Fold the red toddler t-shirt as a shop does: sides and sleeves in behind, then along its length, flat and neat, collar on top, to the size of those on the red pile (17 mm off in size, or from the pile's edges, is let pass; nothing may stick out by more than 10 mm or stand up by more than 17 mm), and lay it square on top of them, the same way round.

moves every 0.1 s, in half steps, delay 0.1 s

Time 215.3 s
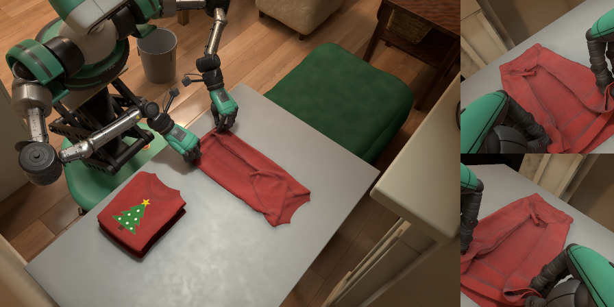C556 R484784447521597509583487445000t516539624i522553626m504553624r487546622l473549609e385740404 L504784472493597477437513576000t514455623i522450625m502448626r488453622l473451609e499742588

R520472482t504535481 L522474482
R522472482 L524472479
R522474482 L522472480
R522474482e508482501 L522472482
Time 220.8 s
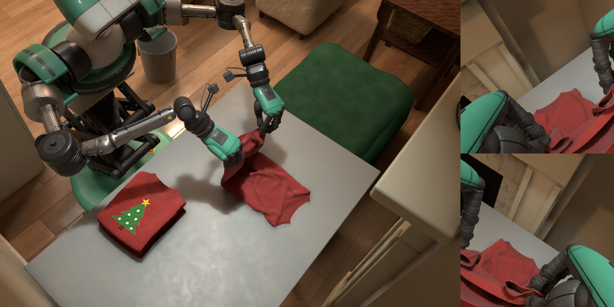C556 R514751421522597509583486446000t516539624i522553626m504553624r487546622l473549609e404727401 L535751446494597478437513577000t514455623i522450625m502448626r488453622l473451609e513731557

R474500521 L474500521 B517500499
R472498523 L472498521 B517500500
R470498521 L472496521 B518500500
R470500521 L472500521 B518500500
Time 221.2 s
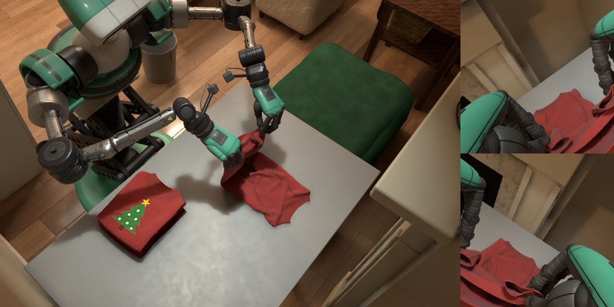C556 R514751421522597509583486445000t516539624i522553626m504553624r487546622l473549609e406726395 L535751446494597478437513577000t514455623i522450625m502448626r488453622l473451609e519732557

R472498521 L470498521 B518500500
R472500521 L472500521e497494525 B517500500
R472498521 L472498521 B517500500
R472498521 L474498521 B517500500
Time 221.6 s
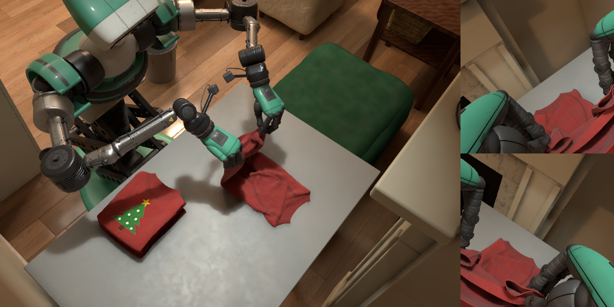C556 R514751420522597509583486445000t516539624i522553626m504553624r487546622l473549609e409726390 L535751446494597478437513577000t514455623i522450625m502448626r488453622l473451609e524731558

R474500519 L474500521 B516500500
R478502518 L478500518 B515500499
R478500518 L478498516 B514500500
R478498516 L478498516 B513500500
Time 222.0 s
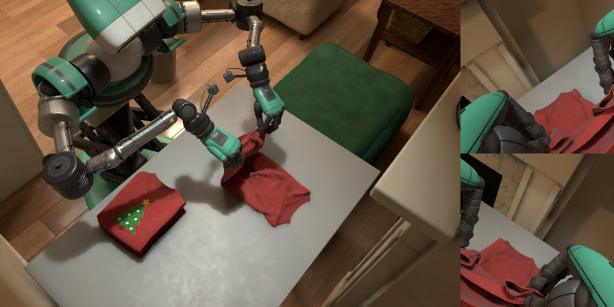C556 R514751420522597509583486445000t516539624i522553626m504553624r487546622l473549609e411726385 L535751445494597478437513577000t514455623i522450625m502448626r488453622l473451609e528731557

R479498514 L479500514 B512500500
R483498512 L483498514 B510500500
R485500512 L485498512 B509500500
R487500509e494492499 L487498509 B507500500
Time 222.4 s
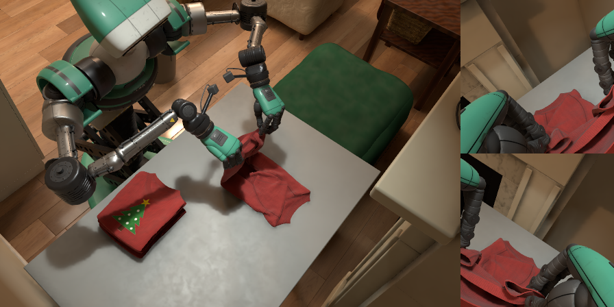C556 R514751420522597509583487445000t516539624i522553626m504553624r487546622l473549609e413726382 L535751446494597478437513577000t514455623i522450625m502448626r488453622l473451609e531731557

R489498509 L489498507 B506500500
R492498505 L492500505 B504500500
B503500500
hold
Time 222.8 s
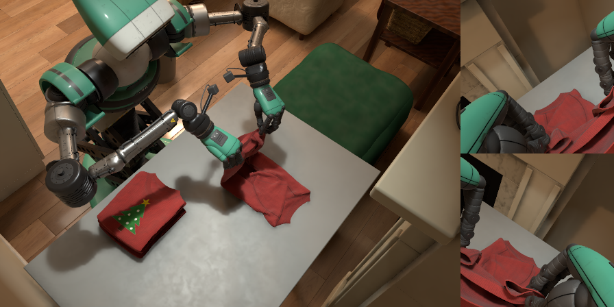C556 R514751420522597509583487445000t516539624i522553626m504553624r487546622l473549609e414725381 L535751445494597478437513577000t514455623i522450625m502448626r488453622l473451609e533732557

L498498502
R498500502498500500500
L498498502500500498500
L500500500
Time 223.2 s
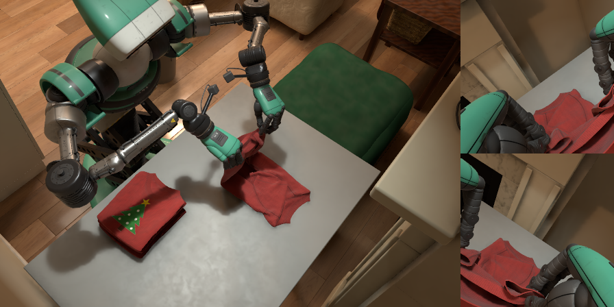C556 R514751420522597508583486445000t516539624i522553626m504553624r487546622l473549609e414725381 L535751446494597478437513577000t514455623i522450625m502448626r488453622l473451609e533732557

hold
hold
R500498500
hold
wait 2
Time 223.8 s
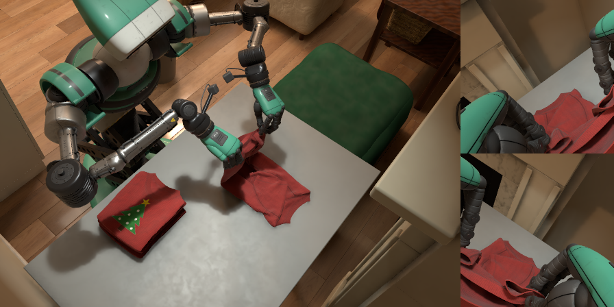C556 R514751420522597508583486445000t516539624i522553626m504553624r487546622l473549609e414725381 L535751445494597478437514577000t514455623i522450625m502448626r488453622l473451609e533732557

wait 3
R504490496 L506490497
R509480493500500498500 L512480495498500500500
R513476491 L515476490
R515482488498500498500 L517480488498498498500
R517488486 L519486486
